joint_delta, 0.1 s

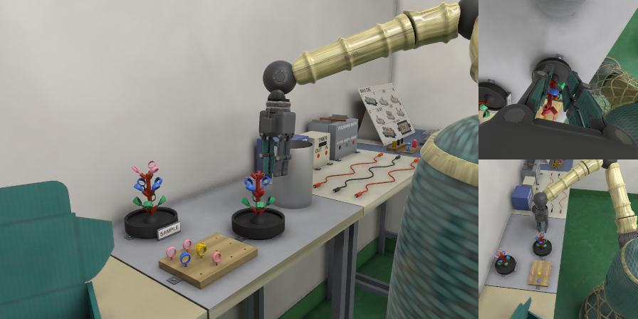R joints 155 48 26 114 131 67 125, 630 -308 970, -2 13 -99, -100 0 2, 27. Torso joints 472. Camera 41 515 1261, 63 -73 -26, -76 -65 -2

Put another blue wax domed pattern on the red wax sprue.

R500499500500499500501473
